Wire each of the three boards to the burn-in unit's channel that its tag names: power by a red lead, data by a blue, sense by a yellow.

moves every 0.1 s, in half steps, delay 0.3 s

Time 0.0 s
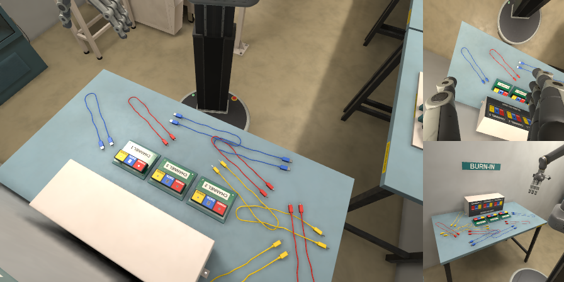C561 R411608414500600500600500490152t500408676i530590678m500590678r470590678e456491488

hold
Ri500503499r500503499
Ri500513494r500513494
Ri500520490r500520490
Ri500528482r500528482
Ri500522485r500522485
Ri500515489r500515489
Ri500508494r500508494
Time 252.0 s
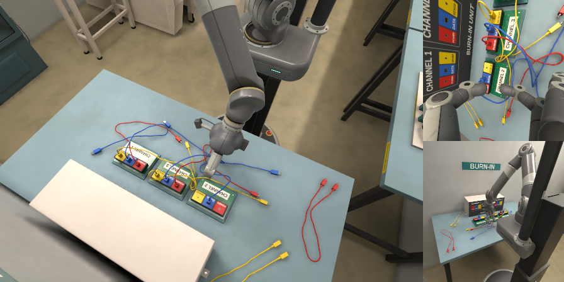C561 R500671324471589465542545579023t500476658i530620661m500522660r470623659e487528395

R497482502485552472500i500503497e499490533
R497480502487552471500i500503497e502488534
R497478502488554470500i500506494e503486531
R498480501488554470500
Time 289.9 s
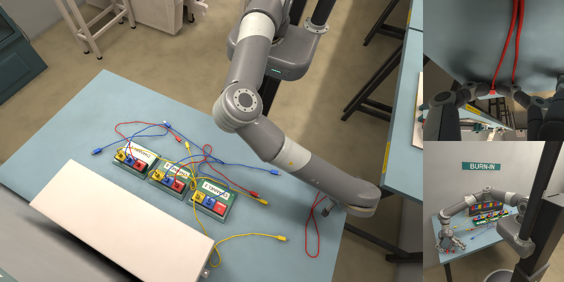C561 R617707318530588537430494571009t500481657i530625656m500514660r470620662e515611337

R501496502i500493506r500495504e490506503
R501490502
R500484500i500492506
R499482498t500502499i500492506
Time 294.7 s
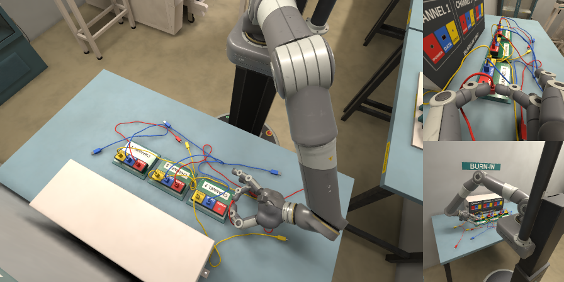C561 R518688300419551529533498594007t500482657i530594676m500513660r470594676e542577335

hold
hold
hold
hold
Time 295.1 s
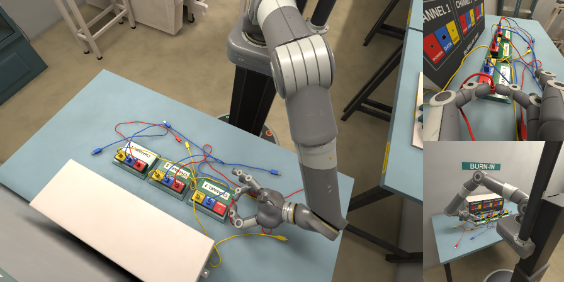C561 R518688300419551529533498594007t500482657i530594676m500513660r470594677e542577335

hold
hold
hold
hold
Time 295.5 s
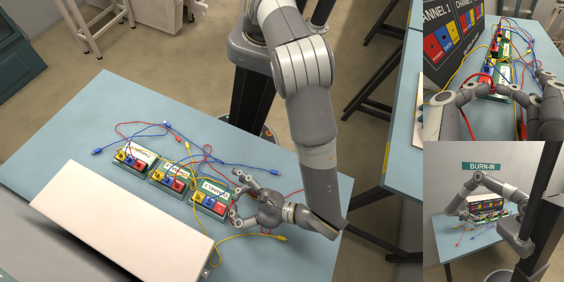C561 R518688300419551529533498594007t500482657i530594676m500513660r470594677e542577335

R482498494
R466494490
R458494488
R458498488
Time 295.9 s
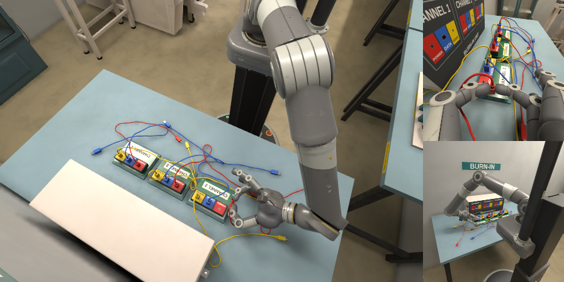C561 R515687299419551529533498594007t500482657i530594676m500513660r470594677e541577335

R470506493497500499500
R482512497
R493514500500500500500
R497512499
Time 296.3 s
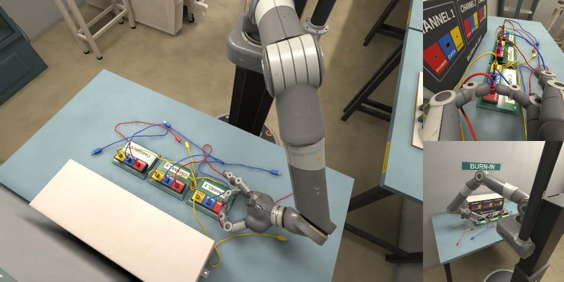C561 R508687297420552529534499594007t500482657i530594676m500513660r470594677e536577335

R500510500
R500508500
R500506500
R500506500
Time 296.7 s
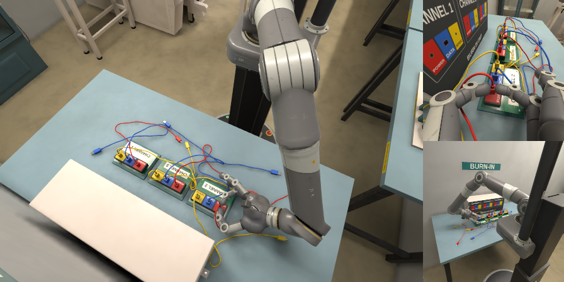C561 R507690297420552529534499594007t500482657i530594676m500513660r470594677e536579335

Rt500507497m500489494
Rt500508497m500487493
Rt500509496m500485492
Rt500510495m500483491
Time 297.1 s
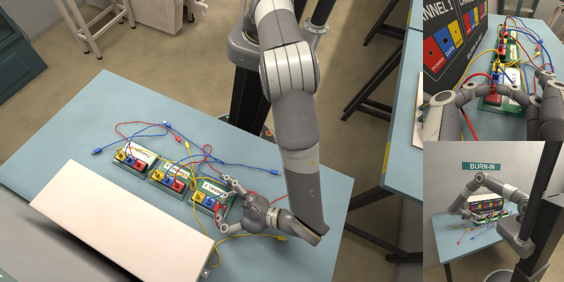C561 R507691297420552529533499594007t500482657i530594676m500513660r470594677e536580334

Rt500512494m500481489
R500508500
R497514499
R497516499
R498516501
R497518502e493516497
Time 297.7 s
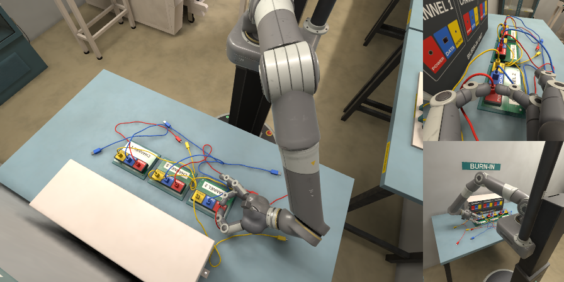C561 R507691296420552529533499594007t500483657i530594676m500513660r470594677e536580334

R495518503
hold
R495516503
hold
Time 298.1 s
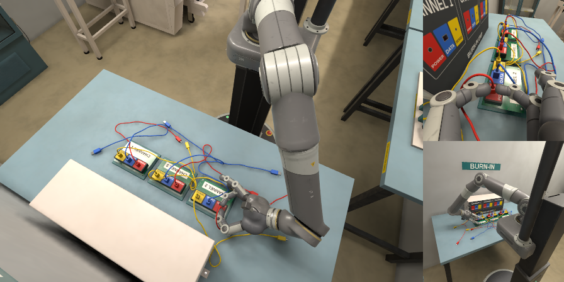C561 R507692296419552529533499594007t500483657i530594676m500513660r470594677e536581334

hold
R495518503
R495520503
hold
hold
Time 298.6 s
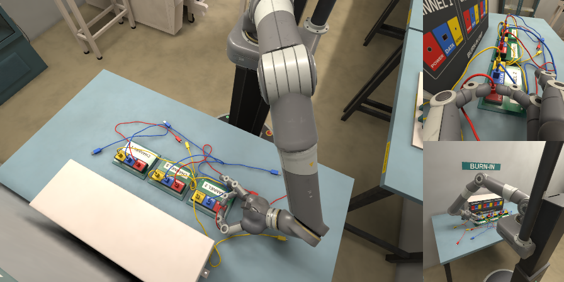C561 R507693297420552529533499594007t500483657i530594676m500513660r470594677e536582334

hold
hold
R497504499
hold
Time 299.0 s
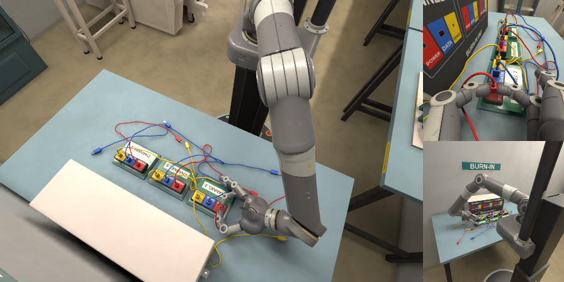C561 R507694297420552529533499594007t500483657i530594676m500513660r470594677e536583334

hold
hold
hold
hold
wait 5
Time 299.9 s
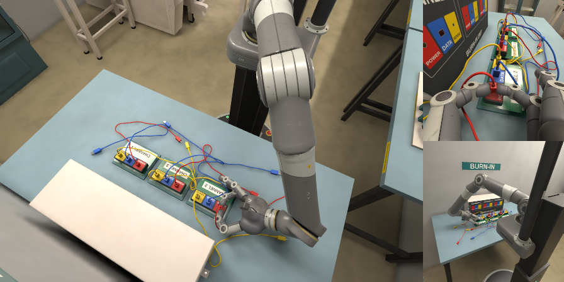C561 R507695297420552529533499594007t500483657i530594676m500513660r470594677e536583334

hold
hold
hold
hold
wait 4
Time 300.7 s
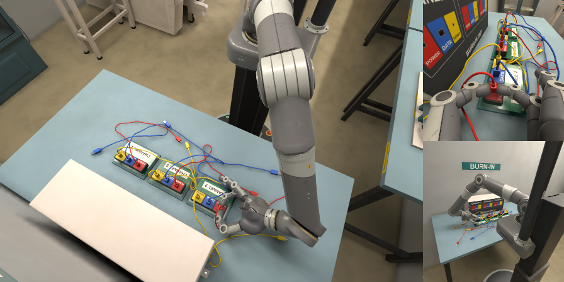C561 R507695297420552529533499594007t500483657i530594676m500513660r470594677e536583334

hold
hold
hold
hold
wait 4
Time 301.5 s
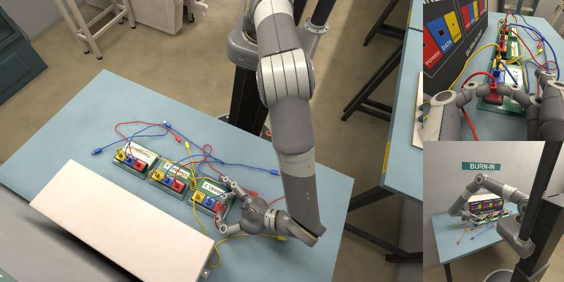C561 R507695297420552529533499594007t500483657i530594676m500513660r470594677e536583334

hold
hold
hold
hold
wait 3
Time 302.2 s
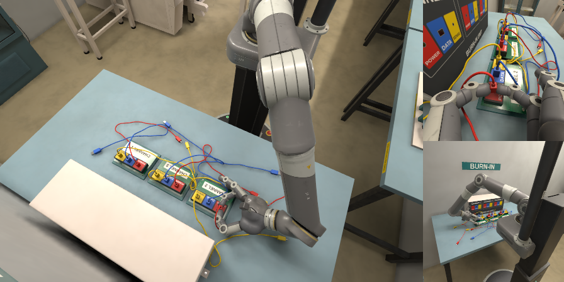C561 R507695297420552529533499594007t500483657i530594676m500513660r470594677e536583334

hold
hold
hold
Rt500509495m500481490
Rt500511494m500480488
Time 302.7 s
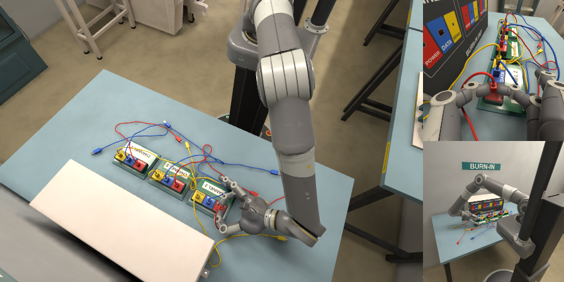C561 R507695297420552529533499594007t500484657i530594676m500513660r470594677e536583334

hold
hold
hold
hold
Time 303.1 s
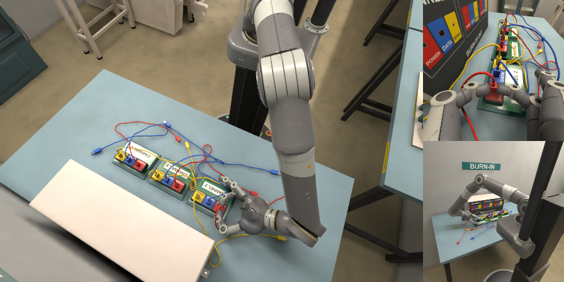C561 R507695296420552529533499594007t500483657i530594676m500513660r470594677e536583334

hold
hold
hold
hold
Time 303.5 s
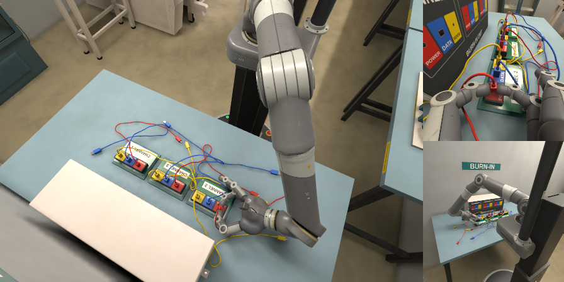C561 R507695296420552529533499594007t500483657i530594676m500513660r470594677e536583334

hold
Rt500508496m500485492r500499500
Rt500504498i500499500m500490495
hold
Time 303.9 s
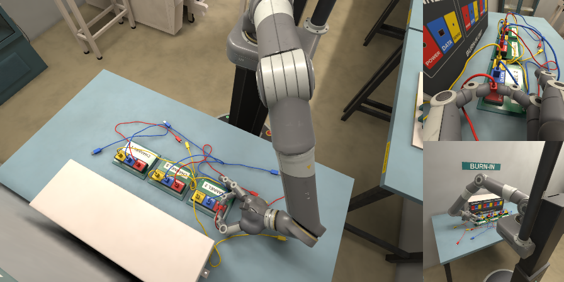C561 R507695296420552529533499594007t500483657i530594676m500513660r470594677e536583334

Rt500505498m500489495r500501500
Rt500508496i500502499m500486492r500502499
R500500500t500512493i500504499m500479487r500503498
R502500499t500517490i500503499m500472481r500502499
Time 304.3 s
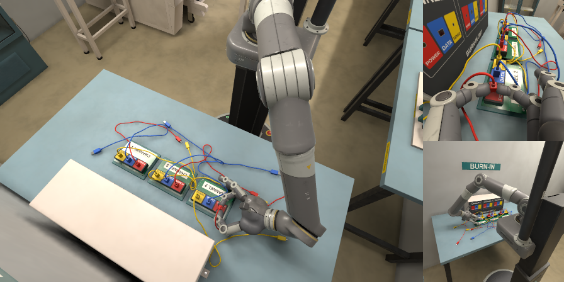C561 R507695297420552529533499594008t500483657i530593677m500513660r470594677e536583334

Rt500514492i500499501m500476485r500499500
R502500499501500497500t500510495i500494502m500482490r500495502
Rt500509496i500496502m500484491r500496502
R500500500500500500500i500499500r500499501
hold
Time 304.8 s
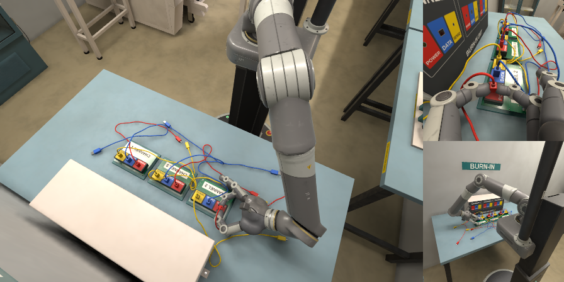C561 R507695296420552529533498594006t500483657i530594676m500513660r470594676e535583334

hold
hold
R497504499499498494500
R496510500499498487500
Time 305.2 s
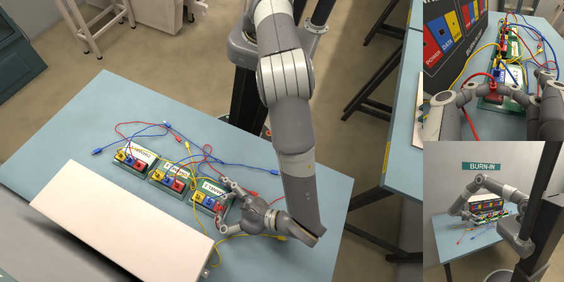C561 R507695296420552529533498594007t500483657i530593677m500513660r470594677e535583334

R496514500499498487500t500511494i500501500m500481488r500501499
R496516500499498491500t500513493m500478486
R497518499t500514492m500475484
R497520499t500516491m500472482
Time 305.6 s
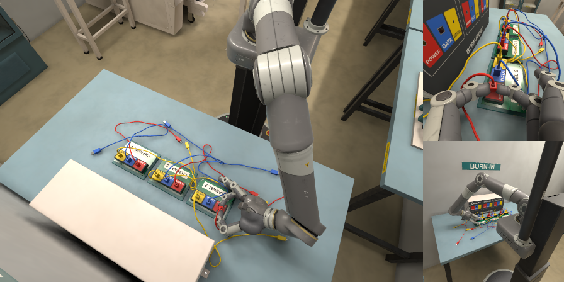C561 R507695296423557528532497595007t500483657i530593677m500513660r470594677e532581335

Rt500517490m500469480
R498520501501502497500t500518490m500468479
hold
hold
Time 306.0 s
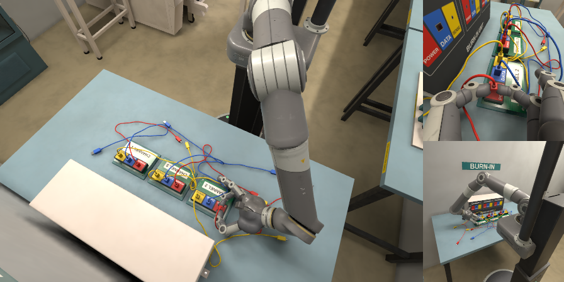C561 R506696296424559527531497595007t500484656i530594676m500514659r470595676e531580335

hold
R497512499
R497514499
R497516499
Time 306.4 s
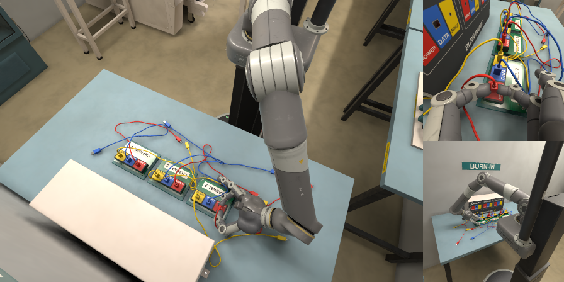C561 R507697296425560527531496595006t500484656i530594676m500514660r470595676e530580335

hold
R497516499500500500500
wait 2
R497520499
R496522500
hold
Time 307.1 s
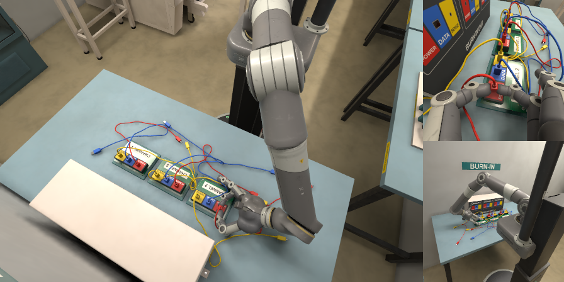C561 R507697296425560527531496595007t500484656i530594676m500514660r470595676e530580335

hold
R499510498
R500500500i500501500
Rt500512493i500508496m500476485r500508497
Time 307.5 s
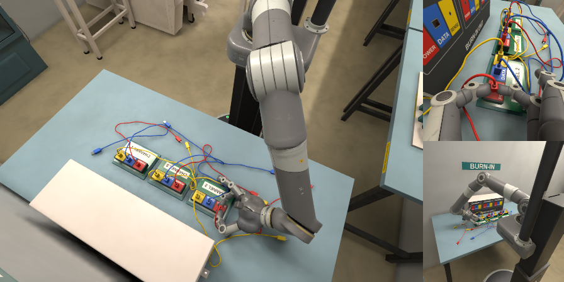C561 R506697297425560527531497595007t500484656i530594676m500514659r470595676e530580335

R499500498t500502498i500519490m500492495r500520489
Rt500495501i500522486m500504500r500523486
Rt500494501i500517489m500506500r500518488
Rt500494501i500509493m500506500r500514489
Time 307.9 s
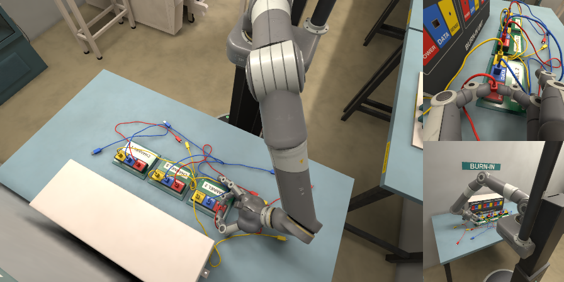C561 R507697297425560527531496595006t500484657i530598675m500514660r470599674e530580335

Rt500495501i500507494m500505500
Rm500502500
R500500500t500498501i500505496m500499500
R500488500497498499500
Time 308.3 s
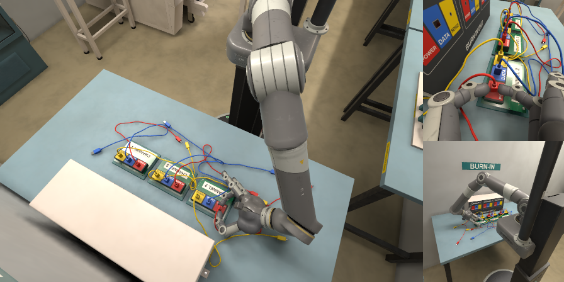C561 R507697296425560527531496595018t500478657i530619662m500520660r470623659e530580335

R498476501497496499500t500499501m500499500e486474508
R495468503496494498500t500500501i500505496
R495468503496494498500t500501500i500504496
R495474503i500503497
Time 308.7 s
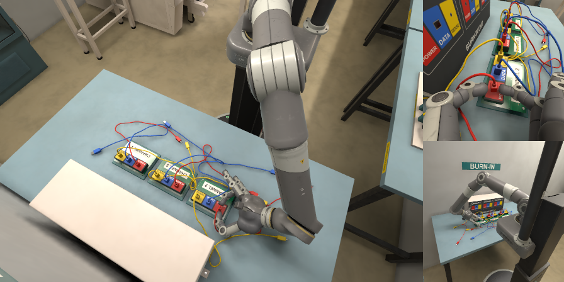C561 R507695296424560526530497595020t500477658i530621661m500519660r470624657e529577336

R498480504497500499500t500502499
hold
R500498500500500500500t500501500
R500500500t500504500m500496500
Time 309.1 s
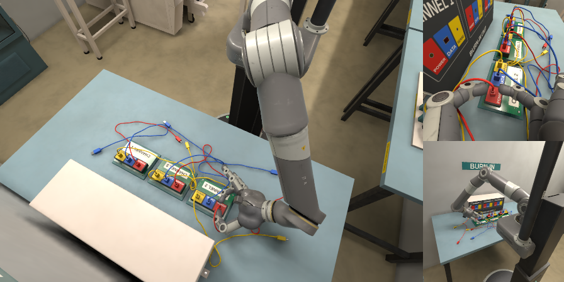C561 R506689297424562522527499596019t500477658i530625657m500519660r470624657e527570338

Rt500505500m500495500
hold
Rt500504500m500495500
Rt500503500m500495500
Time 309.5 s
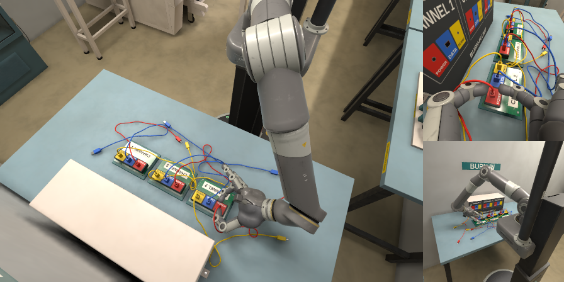C561 R506688297424562521527500596015t500479658i530625657m500518660r470624657e527569338

Rt500503500m500495500
Rt500504500m500495500
Rt500504500m500495500
R500502500t500505500m500495500
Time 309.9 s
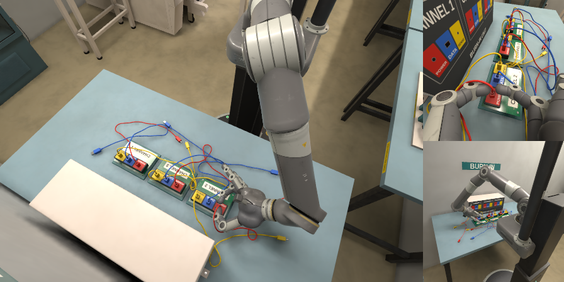C561 R505688297424562521527500596005t500484658i530625657m500512660r470624657e527569338

R500506500m500495500
R500512500t500504497i500499501m500494496r500499501
R498516501t500511492i500494505m500482488r500495505
R498520501t500518487i500493506m500472479r500493506
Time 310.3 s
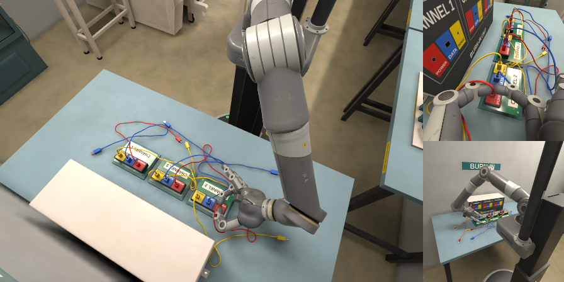C561 R506688297424562521527500596000t500486659i530625657m500509661r470624657e527570338

R499522503t500519487i500493506m500471478r500493506
R499524503t500517489i500492506m500473481r500492506
R499526503t500516491i500492506m500473483r500492506
R499526505t500516492i500492506m500474484r500492506
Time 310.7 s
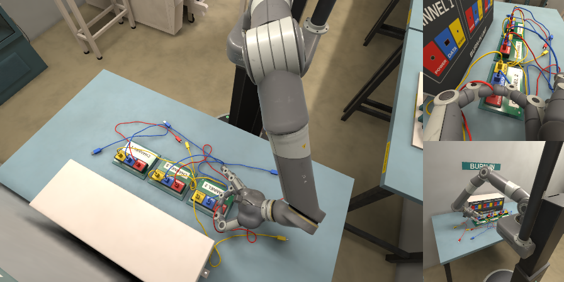C561 R505689297424562521527500596000t500489655i530620661m500506656r470620661e527571338

Ri500492505r500492505
Ri500492505r500492505
Ri500492505r500493504
Ri500492505r500493504
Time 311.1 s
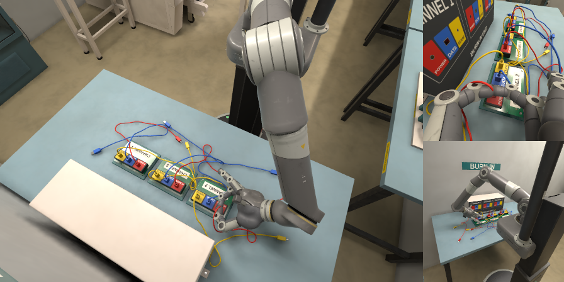C561 R505690296425562520527501596000t500490653i530611668m500506655r470611668e527571338

hold
R499530505i500497502r500495502
R499534505
Rr500497501
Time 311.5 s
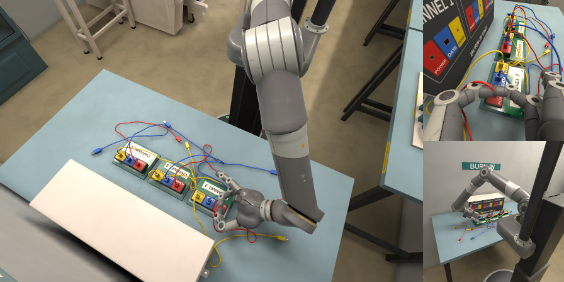C561 R505690296425563520527501596000t500490653i530601674m500506655r470602673e527571338

Ri500501499r500496502
hold
hold
R499516503i500499500
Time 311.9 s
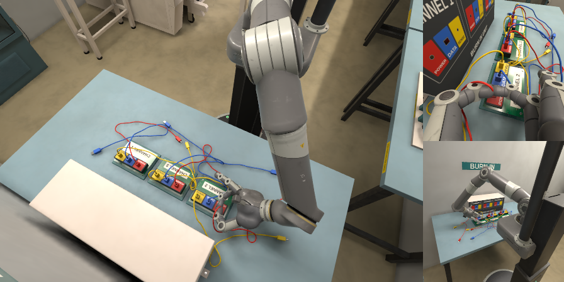C561 R505690296425563520527501596000t500490653i530600675m500506655r470597675e527571338

R500502500t500515493i500498501m500474485
R499502498t500509496i500505497m500483491r500508496
Rt500497501i500516490m500500499r500517491
Rt500489503i500516490m500512503r500528482
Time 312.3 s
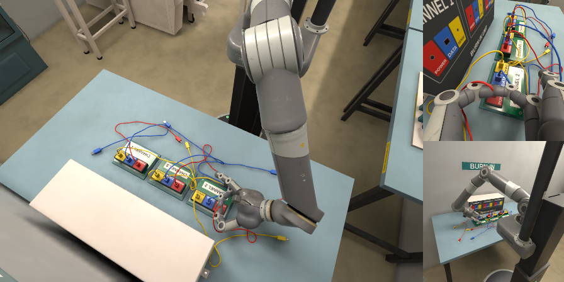C561 R505689296425563521527500596000t500490654i530599674m500506656r470595676e527570338

Rt500488504i500516489m500515504
Rt500488502i500513489m500515504r500512491
Rt500491502m500509502r500506495
Rt500493501i500506495m500502501
